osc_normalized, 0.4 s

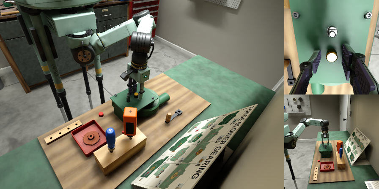R 602 57 130, -1 -1 -100, -100 0 1, 42. Camera 994 -318 623, -51 54 -68, 67 74 8

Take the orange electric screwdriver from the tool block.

[-0.004, -0.203, 0.340, 0.011, -0.024, 0.000, -0.53]
